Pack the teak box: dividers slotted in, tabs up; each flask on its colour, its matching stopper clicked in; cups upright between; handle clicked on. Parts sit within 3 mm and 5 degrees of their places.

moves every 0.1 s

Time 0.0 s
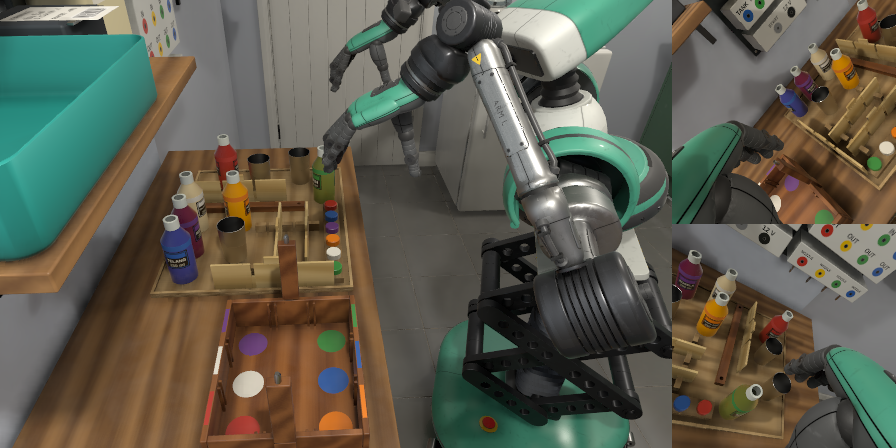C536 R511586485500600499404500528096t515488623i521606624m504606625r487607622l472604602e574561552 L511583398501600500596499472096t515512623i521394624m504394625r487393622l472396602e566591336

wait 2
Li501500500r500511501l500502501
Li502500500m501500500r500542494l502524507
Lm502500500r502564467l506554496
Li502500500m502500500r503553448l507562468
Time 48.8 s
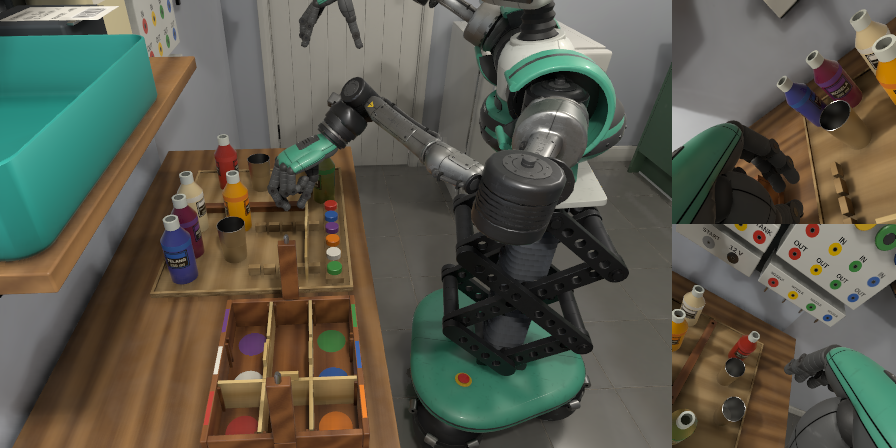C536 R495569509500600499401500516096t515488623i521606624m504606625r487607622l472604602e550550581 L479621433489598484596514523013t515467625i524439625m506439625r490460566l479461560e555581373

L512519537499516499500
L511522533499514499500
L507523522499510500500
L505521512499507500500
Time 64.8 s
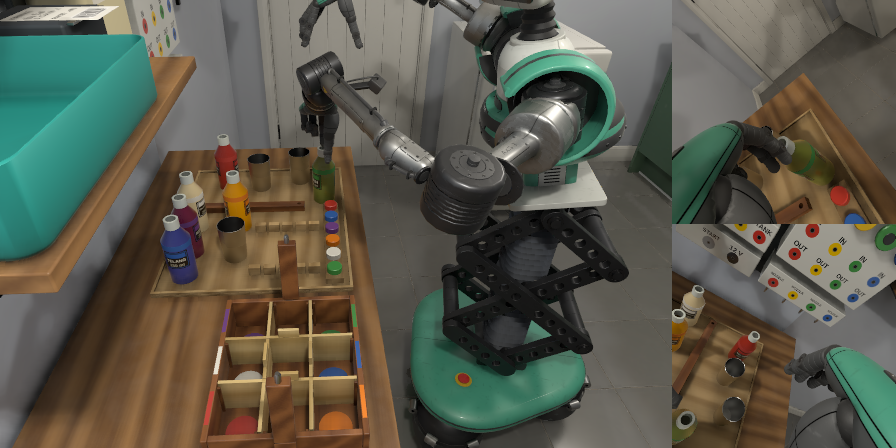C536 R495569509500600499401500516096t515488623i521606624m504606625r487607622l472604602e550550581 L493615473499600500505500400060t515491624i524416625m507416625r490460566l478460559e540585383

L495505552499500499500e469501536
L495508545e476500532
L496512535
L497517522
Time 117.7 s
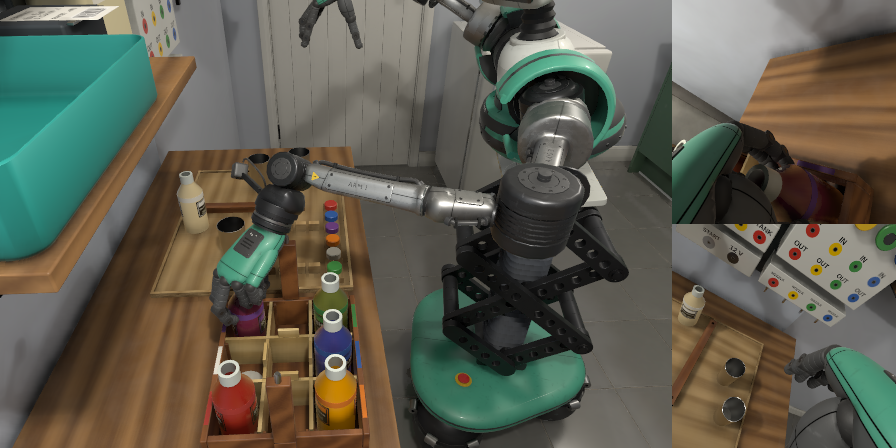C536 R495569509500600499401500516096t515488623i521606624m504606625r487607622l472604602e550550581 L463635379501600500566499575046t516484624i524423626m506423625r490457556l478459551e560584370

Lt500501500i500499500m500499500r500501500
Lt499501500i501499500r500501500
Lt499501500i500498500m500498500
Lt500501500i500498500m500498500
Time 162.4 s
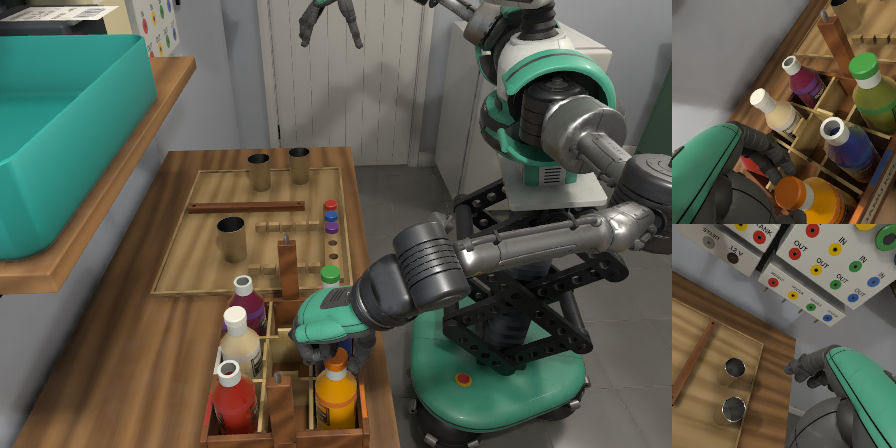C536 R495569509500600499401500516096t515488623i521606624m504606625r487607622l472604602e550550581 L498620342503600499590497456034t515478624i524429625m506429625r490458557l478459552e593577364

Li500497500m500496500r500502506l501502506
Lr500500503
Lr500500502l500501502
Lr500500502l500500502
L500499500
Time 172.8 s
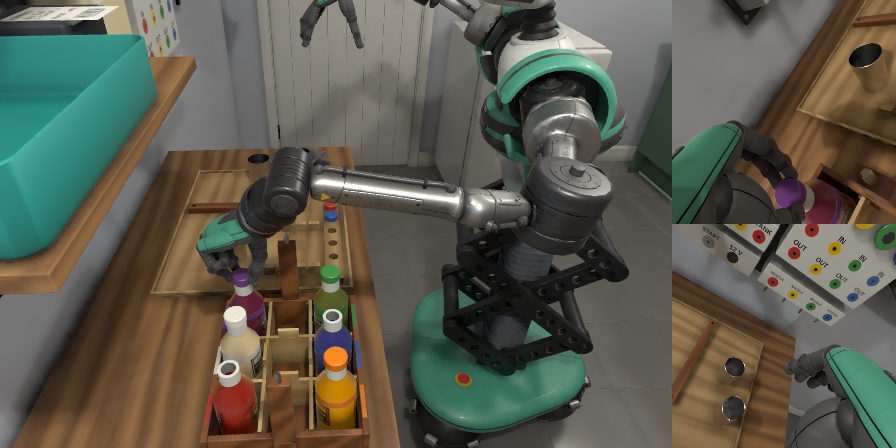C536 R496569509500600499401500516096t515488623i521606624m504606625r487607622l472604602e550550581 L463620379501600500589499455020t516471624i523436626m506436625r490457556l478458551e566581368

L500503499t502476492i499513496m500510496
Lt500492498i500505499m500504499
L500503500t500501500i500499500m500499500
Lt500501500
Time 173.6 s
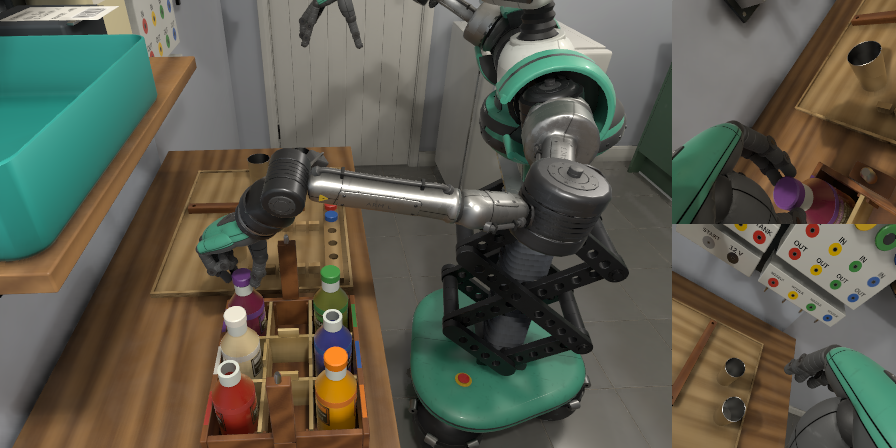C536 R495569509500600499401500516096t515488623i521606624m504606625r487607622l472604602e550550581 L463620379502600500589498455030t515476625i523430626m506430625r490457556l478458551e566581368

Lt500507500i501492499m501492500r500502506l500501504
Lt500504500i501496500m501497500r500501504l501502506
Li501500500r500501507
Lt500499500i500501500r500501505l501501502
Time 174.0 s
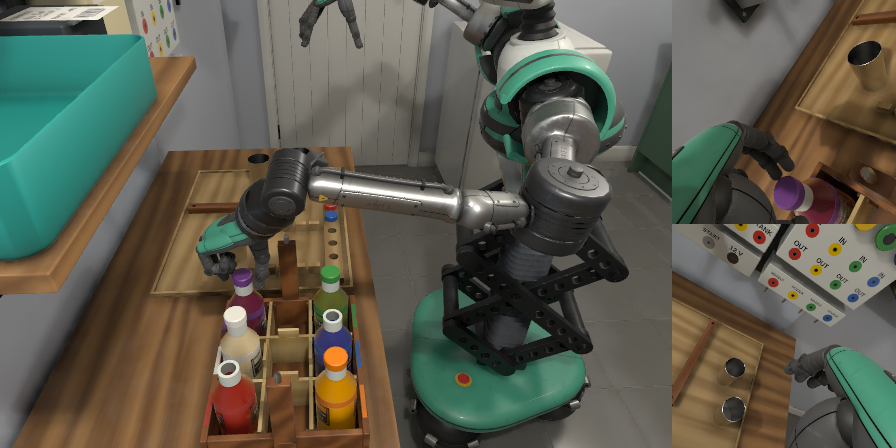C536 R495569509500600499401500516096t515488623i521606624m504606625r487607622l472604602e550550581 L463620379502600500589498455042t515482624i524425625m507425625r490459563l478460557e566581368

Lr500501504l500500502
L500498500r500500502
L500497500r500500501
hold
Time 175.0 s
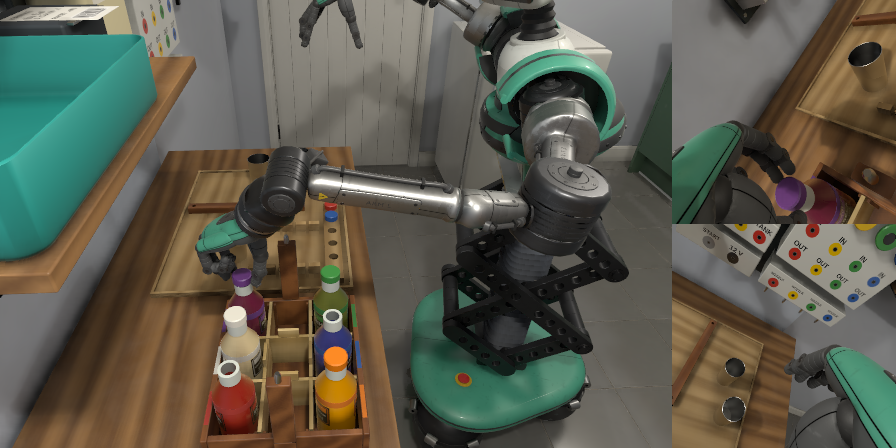C536 R495569509500600499401500516096t515488623i521606624m504606625r487607622l472604602e550550581 L463620379502600500589498455033t515477624i524429625m507429625r490460566l479461560e565581368

Lt500496500i500504500m500504500
Lt500496500i500504500m500504500
Lt500496500i500504500m500504500
Lt500496500i500504500m500504500
Lt500501500i500502500m499500500
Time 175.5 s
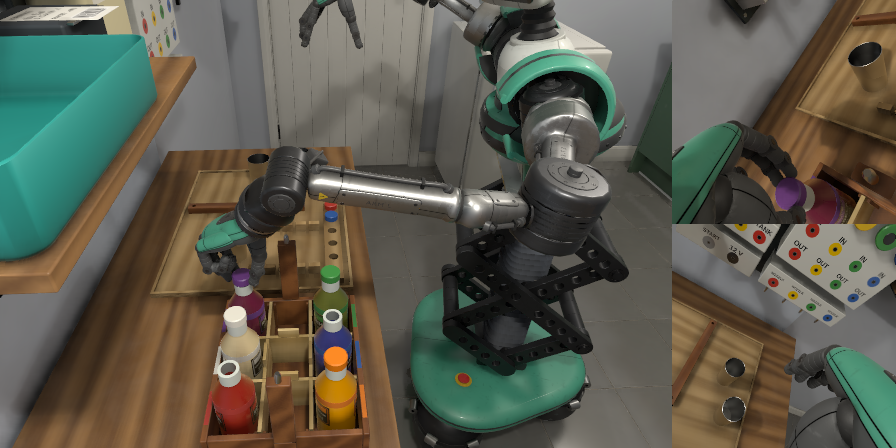C536 R495569509500600499401500516096t515488623i521606624m504606625r487607622l472604602e550550581 L463620379502600500589498455024t515473625i524434626m507434625r490460566l479461560e565581368

Lt501489497i499504499m500504498r500500499l500500499
Lt502477492i498510497m499510496r500500497l501500497
Lt502473490i498512496m500512495
Lt502480494i499510497m500509497r500500497
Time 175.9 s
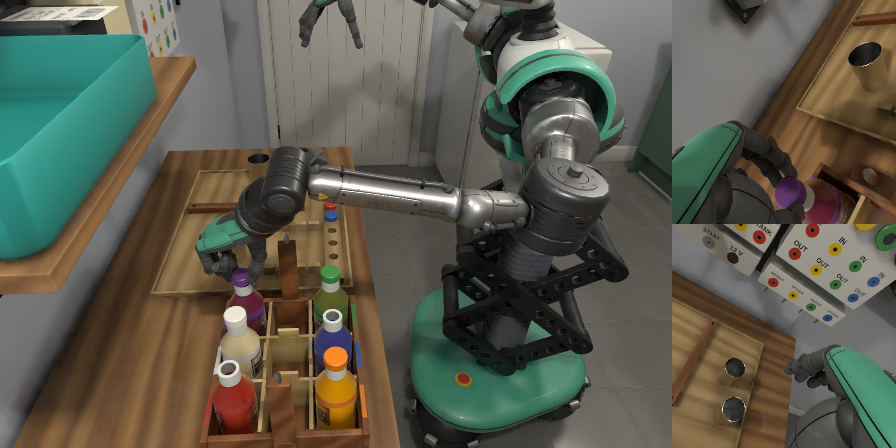C536 R495569509500600499401500516096t515488623i521606624m504606625r487607622l472604602e550550581 L463620379502600500589498455021t516470624i523435625m506435625r490460564l479461557e565581368

Lt501480494i499511497m500510497r500500497l501499497
hold
Lm499510496r500500497
Lr500499497l500500498
hold
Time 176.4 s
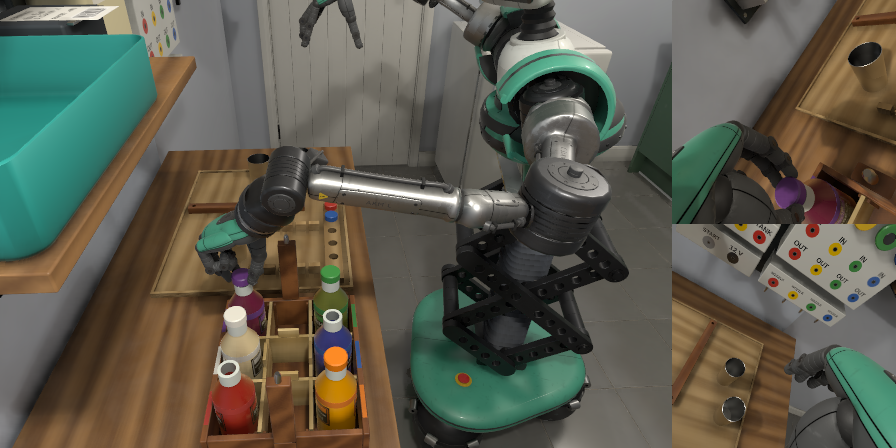C536 R495569509500600499401500516096t515488623i521606624m504606625r487607622l472604602e550550581 L463620379502600500589498455021t515471624i524435625m506435625r490460560l479460554e565581368

L500501500r500499497l500500498
L500504500
L500507500
L500511500t502476491i498512496m500511496r500499499l500499499
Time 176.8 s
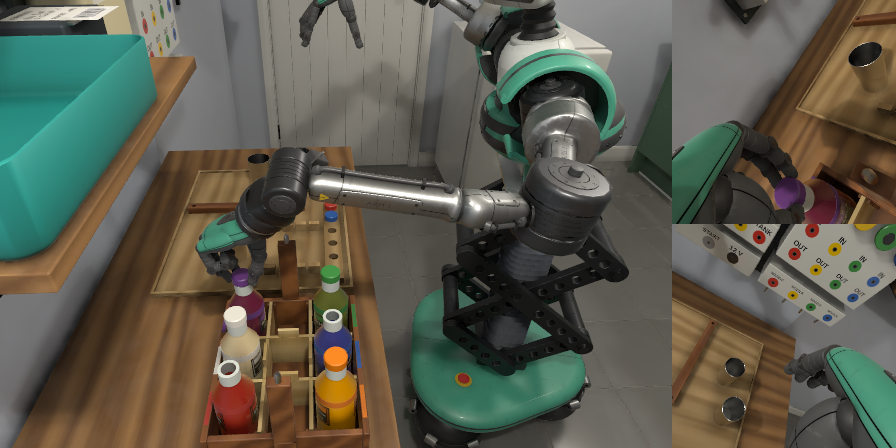C536 R495569509500600499401500516096t515488623i521606624m504606625r487607622l472604602e550550581 L463620379501600500589499455021t515471624i524435625m506435625r490459557l479460552e566581368

L500513499t503473490i498513496m500512496
L500515499t503470488i498514495m500513495
L500515499r499499499l500499499
L500515499
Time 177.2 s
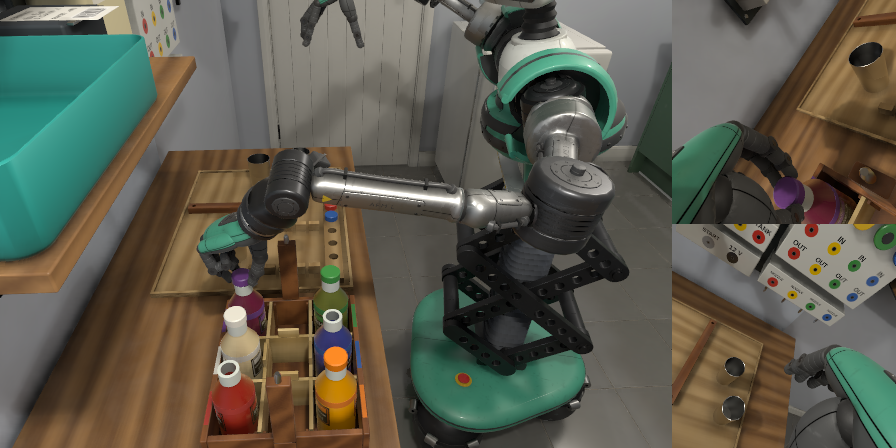C536 R496569510499600499401500516096t515488623i521606624m504606625r487607622l472604602e550550581 L463620379500600500589500455020t515470624i524436625m506435624r490458556l478459551e566581368

Lr499499499
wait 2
Lt506459479i497521492m499520491
Lt507454474i496524490m499523489
L500517499t507454473
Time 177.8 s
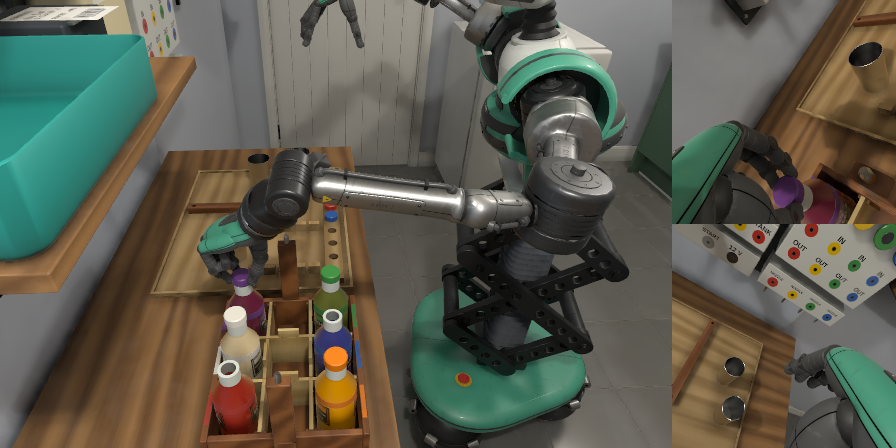C536 R496569510499600499401500516096t515488623i521606624m504606625r487607622l472604602e550550581 L463620379500600500589500455019t515469623i524435625m503436624r489457556l478458551e566581368

L499518499
L499518499
L499518498499500498500
hold
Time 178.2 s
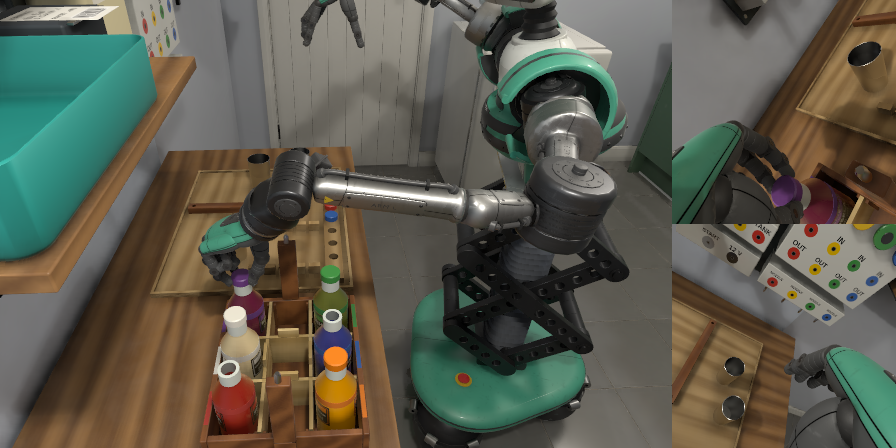C536 R496569510499600499401500516096t515488623i521606624m504606625r487607622l472604602e550550581 L463621379500600500589500455017t516468623i521434625m499438623r489457556l478458551e566581368

hold
L499510499
L499504499
L498502499
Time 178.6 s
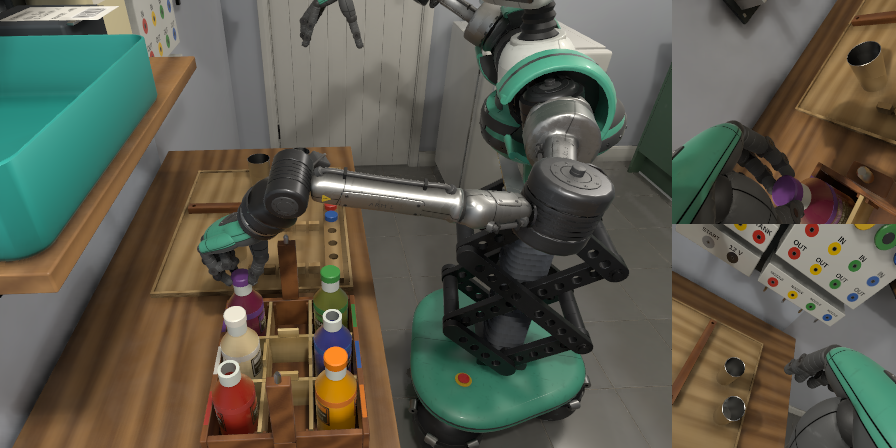C536 R495569509500600499401500516096t515488623i521606624m504606625r487607622l472604602e550550581 L463620379501600500589499455017t517468623i521433625m499438624r489457556l478458551e566581368

L499500499t504465483i500520493m505516492
L500500499t500487496i500507498m502505498
Lt499500500i499500500m499499500
L500500500t498501500i499499500m499498500
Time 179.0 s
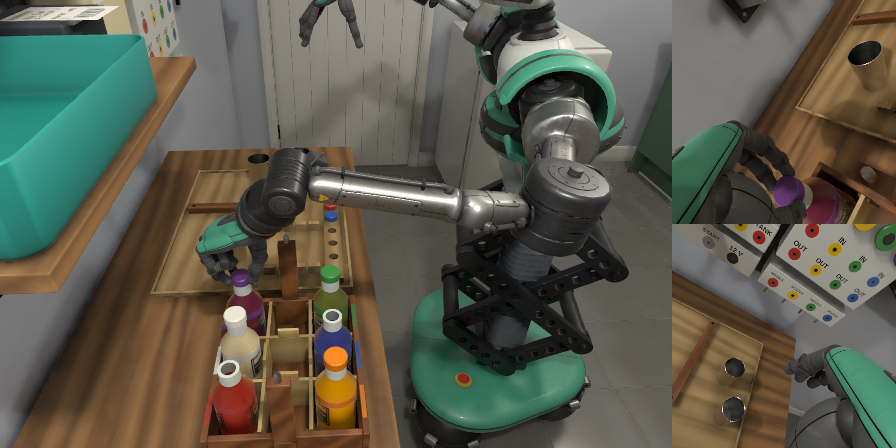C536 R495569509500600499401500516096t515488623i521606624m504606625r487607622l472604602e550550581 L463620379502600499589498455021t517470624i521432625m499437624r489457556l478458551e566581368

Lt498501500i499498500m499498500
L500500500t499501499i500498500m499498500
Lt499508500i500494500m500493500r500501502l500501502
Lt498512500i502490500m503489501r500501504l500501503
Lt499510501i502492500m505491501r501503505l501502506
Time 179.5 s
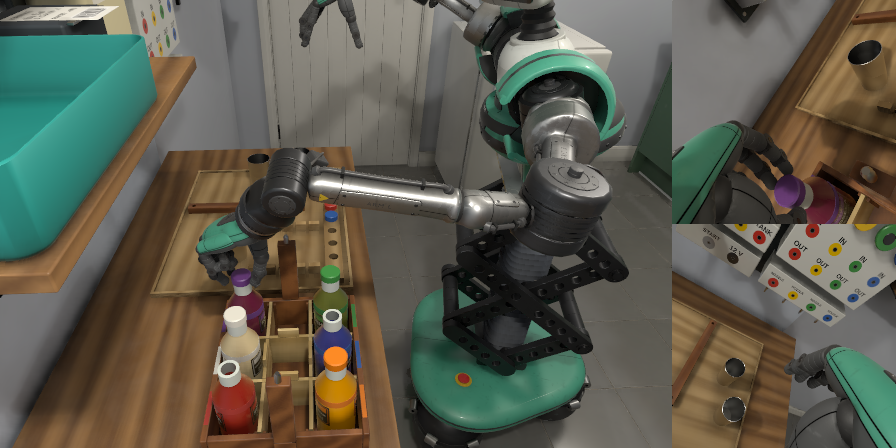C536 R495569509500600499401500516096t515488623i521606624m504606625r487607622l472604602e550550581 L463620379502600499589498455034t516477624i521426625m499430624r490458558l478459552e566581368

Lt499504501i502498500m505496501r500501506l500500504
Li501503500m504500500r500500504l500500502
Li501504500m503500500r500500504l500500502
Lr500500502
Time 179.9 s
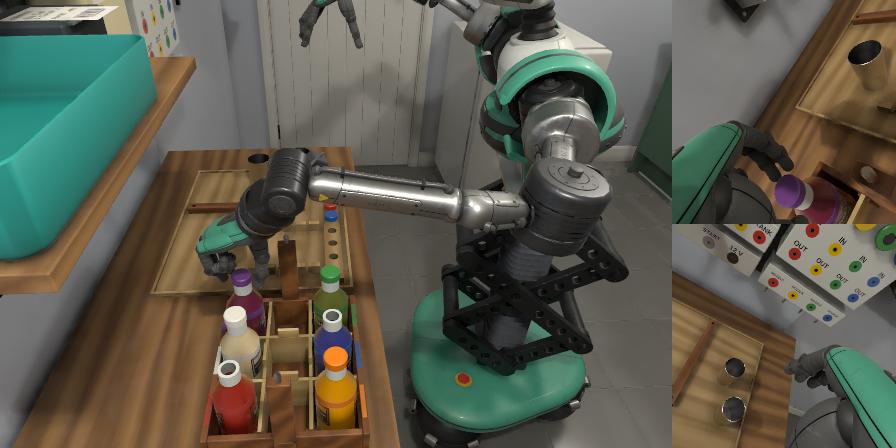C536 R495569509500600499401500516096t515488623i521606624m504606625r487607622l472604602e550550581 L463620379502600499589498455042t515481624i523424625m505426625r490459563l478460556e566581368

L500499500r500500502
L500498500r500500502l501500502
L500498500
Lr500500501
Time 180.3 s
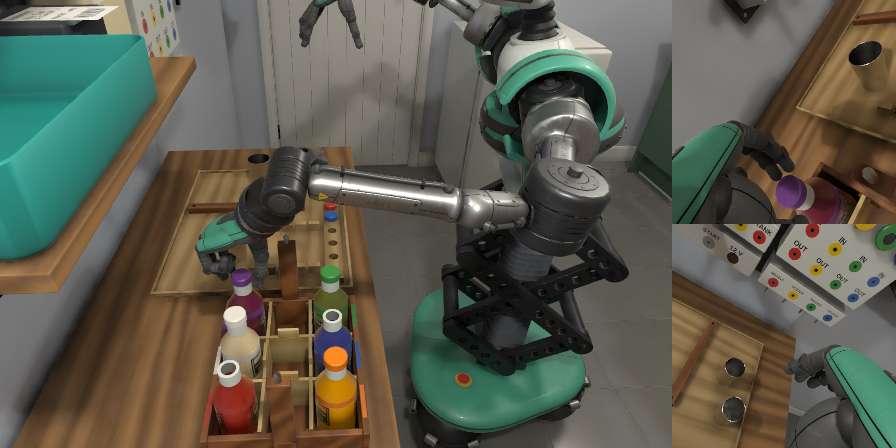C536 R495569509500600499401500516096t515488623i521606624m504606625r487607622l472604602e550550581 L463620379502600499589498455041t515481625i524425625m506425625r490460566l478460558e565581368

Ll500501501
hold
L501499500
L501493500
L500487502
L499486508
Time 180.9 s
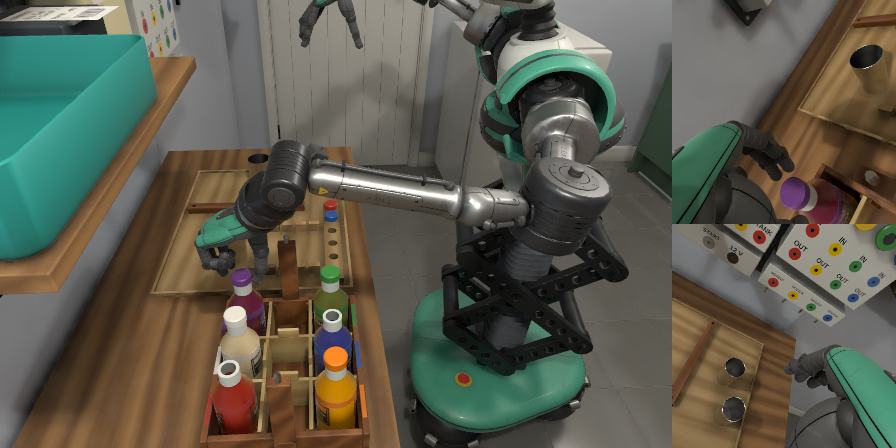C536 R495569509500600499401500516096t515488623i521606624m504606625r487607622l472604602e550550581 L463617379502600499589498455041t515481625i524425625m506425625r490460566l478461560e565581368

L499488516
L500488526
L500488534
L503490542
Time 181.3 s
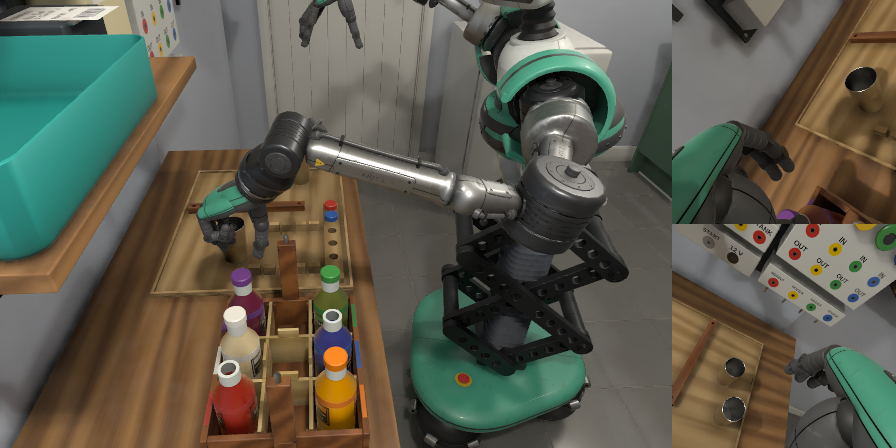C536 R495569509500600499401500516096t515488623i521606624m504606625r487607622l472604602e550550581 L462612389502600499589498455041t515481625i524425625m506425625r490460566l478461560e563581369

L507495546
L513504547
L519512546
L523518544
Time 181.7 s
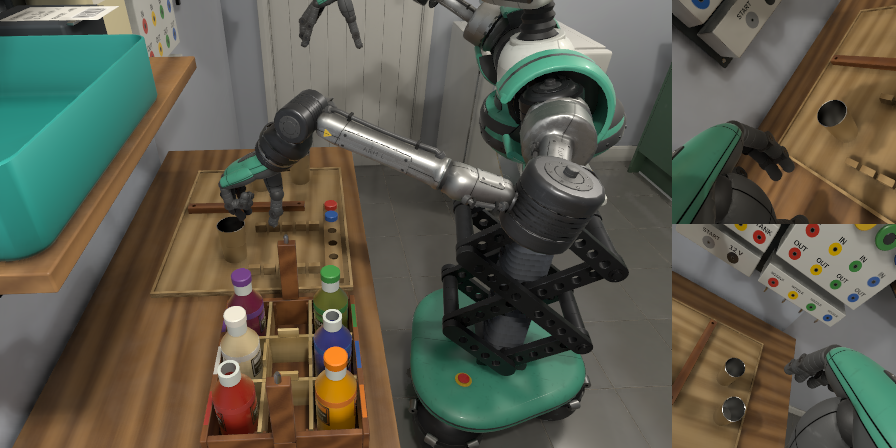C536 R495569509500600499401500516096t515488623i521606624m504606625r487607622l472604602e550550581 L467613410502600499589498455041t515481625i524425625m506425625r490460566l478461560e564581368

L524520543
L523521544
L522520545
L522519546500501501500
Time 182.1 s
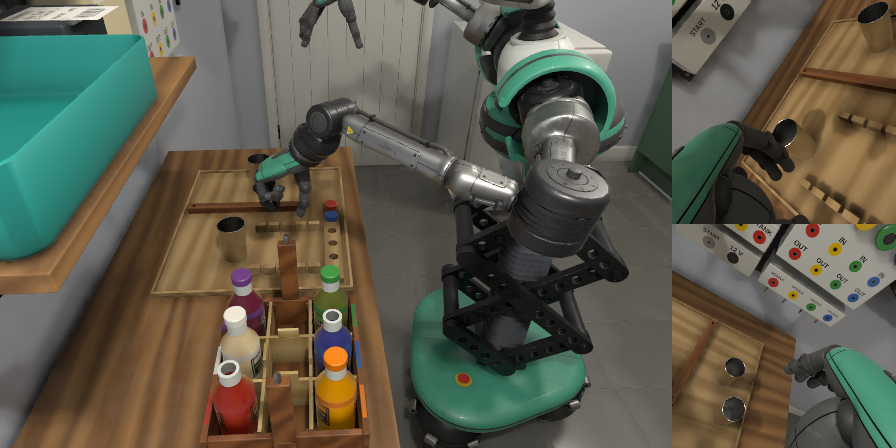C536 R495569509500600499401500516096t515488623i521606624m504606625r487607622l472604602e550550581 L476622429501600499589498455041t515481625i524425625m506425625r490460566l478461560e565582368

L522520546
L521521545e486506506
L521522544t500501500i500499500m500499500
L521522543
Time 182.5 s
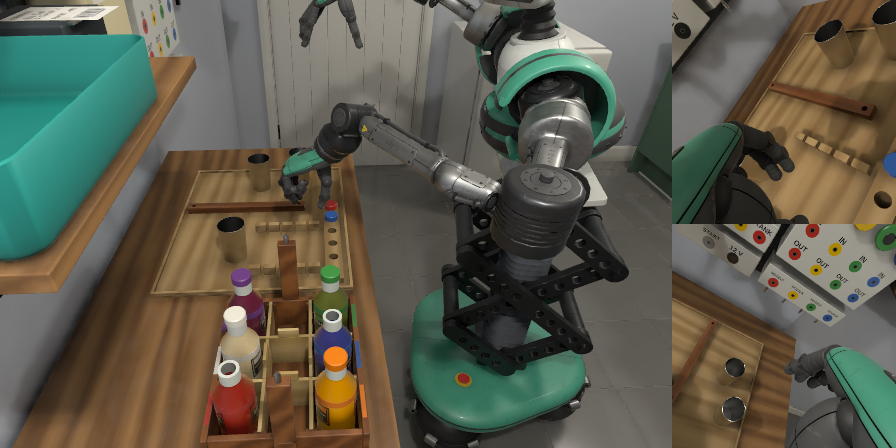C536 R495569509500600499401500516096t515488623i521606624m504606625r487607622l472604602e550550581 L484630446500600499589499455041t515481625i524425625m506425625r490460566l478461560e559585371

L522523541
L519521536
L516518530
L512514523
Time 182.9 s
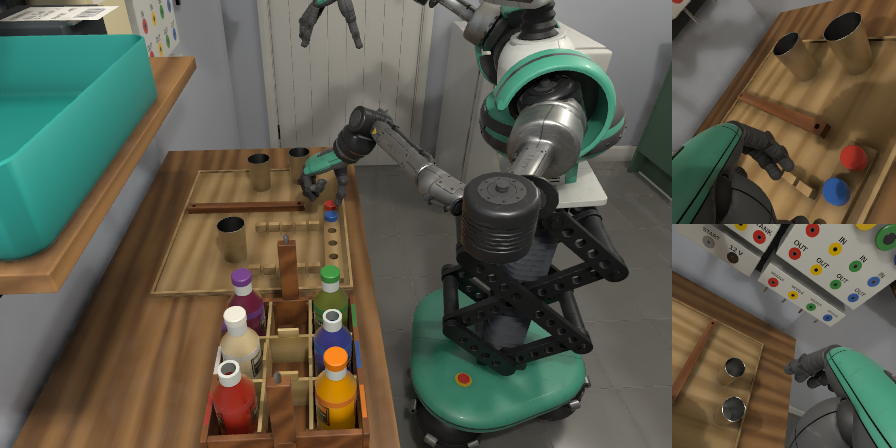C536 R495569509500600499401500516096t515488623i521606624m504606625r487607622l472604602e550550581 L492639463500600499589499455042t515482625i524425625m506424625r490460566l478461560e551591376

L509511517
L505506508
L502502502
hold
hold
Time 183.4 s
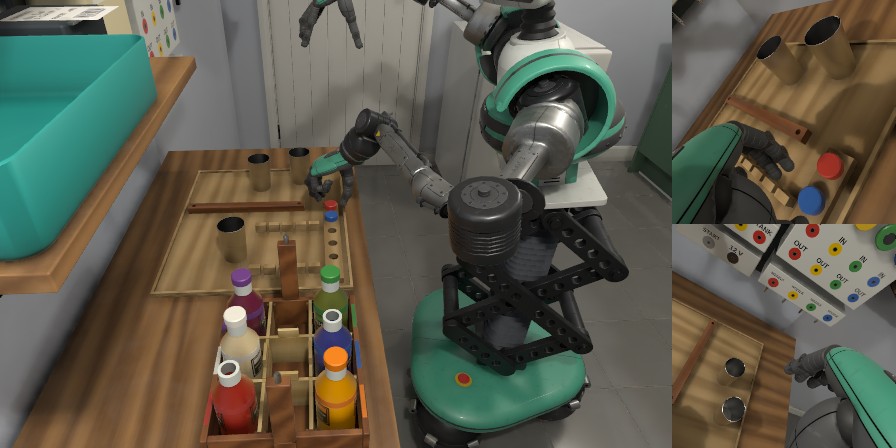C536 R495569509500600499401500516096t515488623i521606624m504606625r487607622l472604602e550550581 L495643469500600499589499455042t515482625i524425625m506424625r490460566l478461560e548594378

hold
L500507500t500497500i500503500m500502500
L500515500t500496500i500501500m500501500e499500501
L500520500t501490498i500504499m500504499r500500498l501499498e499503502
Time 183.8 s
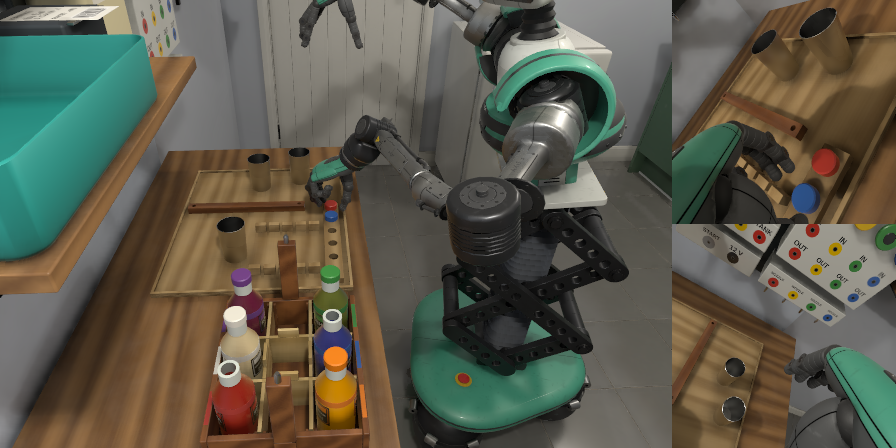C536 R495569509500600499401500516096t515488623i521606624m504606625r487607622l472604602e550550581 L495646469500600499589499455039t515480625i524426625m506426625r490460566l478461560e548594378

L499520500t500496500i500504500m500504500r500500499l501500500
L500518500t500496500i500504500m500504500r500501500
L500512500i500503501m500503501r500500501
L500506500t500497500i500504500m500504500
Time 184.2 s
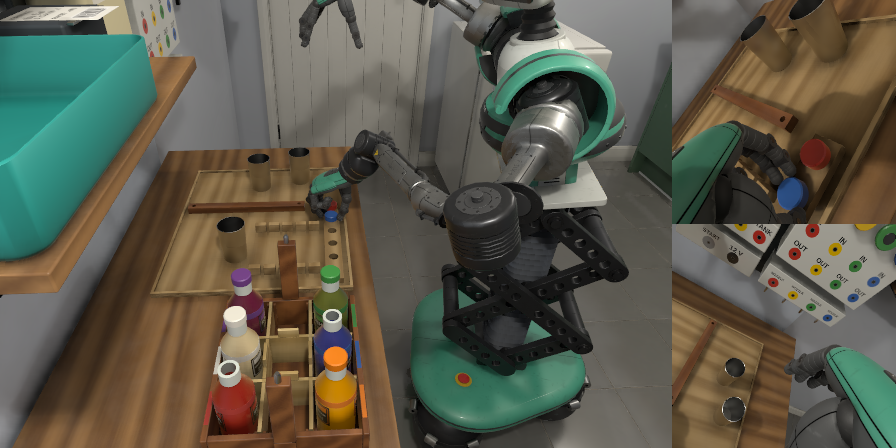C536 R495569509500600499401500516096t515488623i521606624m504606625r487607622l472604602e550550581 L495654469500600499589499455029t515474624i524431626m506430625r490460566l479461560e548596379

Lt500496500i500505500m500504500
L501500500i500506500m500505500
Lt500501500i500501500m500504500
Lm500505500
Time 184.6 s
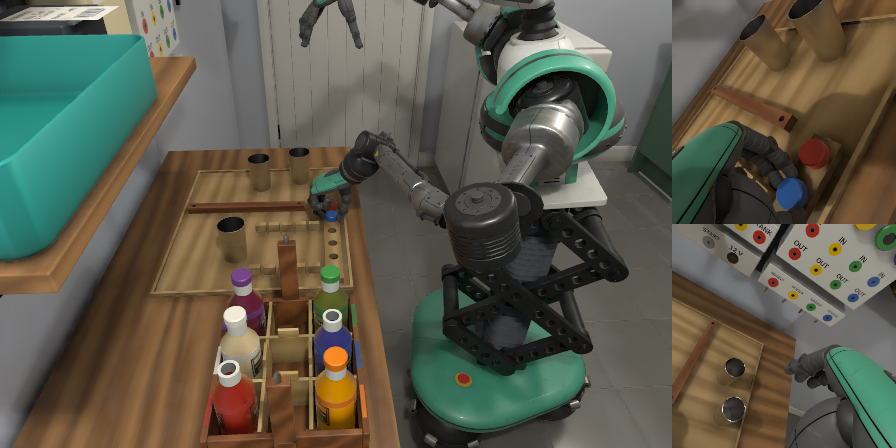C536 R495569509500600499401500516096t515488623i521606624m504606625r487607622l472604602e550550581 L495654469500600499589499455024t515474625i524434626m506435625r490460566l479461560e548597379

Lt500494499i499504499m500501499
L500500500t501486497i499508498m500504498r500500497l500500498
Lt501484496i499509498m500505497
L500498500m500507498r500500497l501500497
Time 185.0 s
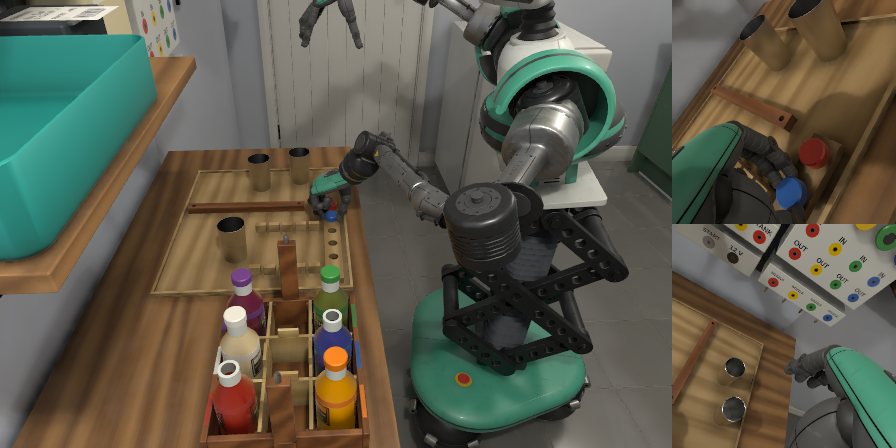C536 R495569509500600499401500516096t515488623i521606624m504606625r487607622l472604602e550550581 L495654469500600499589499455021t515471624i524435625m506435625r490460564l479461558e548597379

L500490499r500500497l501499497
L500480496t502486496i499509498m500507498r500500497
L500474488t502485496r500500497l500500498
L500472479r500500497l500500498
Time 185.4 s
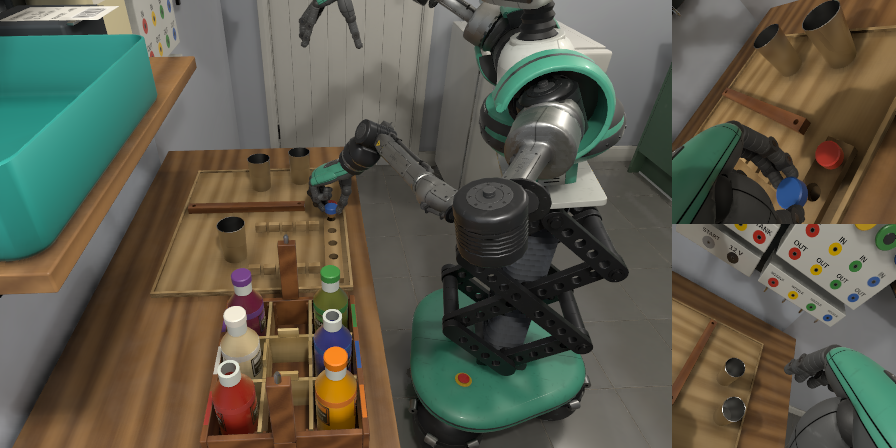C536 R495569509500600499401500516096t515488623i521606624m504606625r487607622l472604602e550550581 L495646465500600499589499455021t515471624i524435626m506436625r490460561l479460555e550594377

L499470468t502484495i498509497l500500498
L499469461r500499497l500499498
L499471455t502482495i498510497m500508497l500499498
L500474452t502481494i498511497m499509496
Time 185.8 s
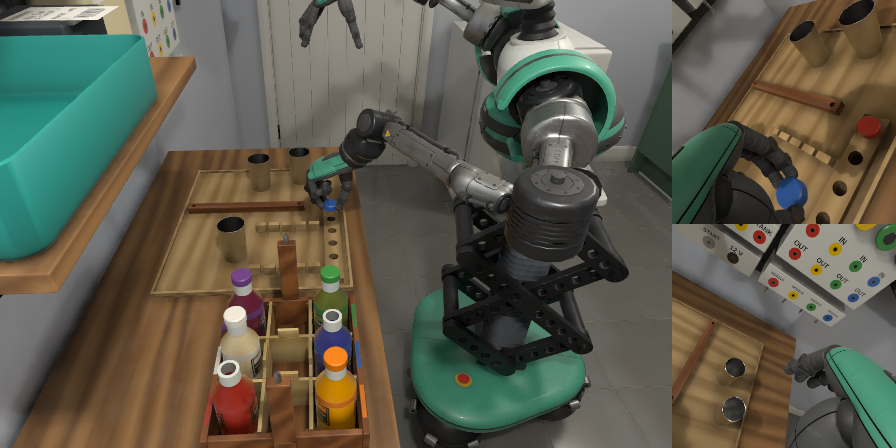C536 R495569509500600499401500516096t515488623i521606624m504606625r487607622l472604602e550550581 L495633448500600499589499455021t515471624i524435626m506436625r490459558l479459552e564584369

L501477450r500499499
L501479449500499499500l500499499
L500477450t503480494m500508497r499499499
L499473452e532491497
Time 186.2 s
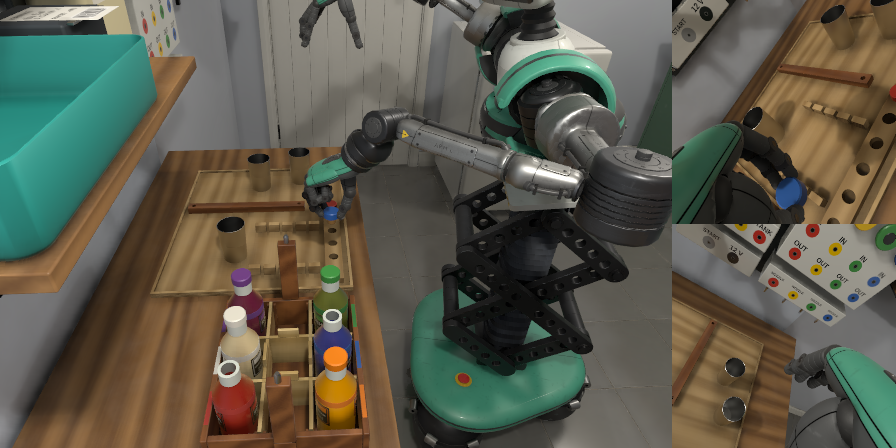C536 R495569509500600499401500516096t515488623i521606624m504606625r487607622l472604602e550550581 L496623426501600499590499456021t515471624i524435626m506436625r490458557l478459551e583575364

L499471454e528496498
L499471454r500498499
L499472453
L498475452
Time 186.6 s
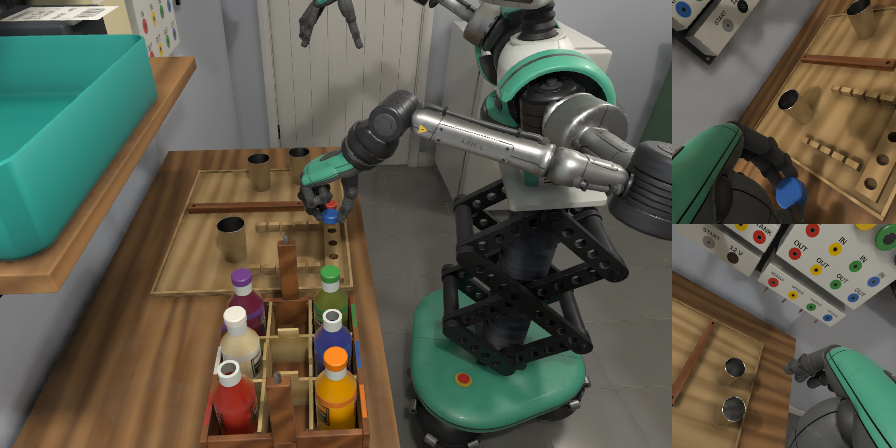C536 R495569509500600499401500516096t515488623i521606624m504606625r487607622l472604602e550550581 L496611406501600500590499455021t515471624i524435626m506436625r490457556l478458551e593573364

L498481449
L499488447
L500496446
L500502446e504504500
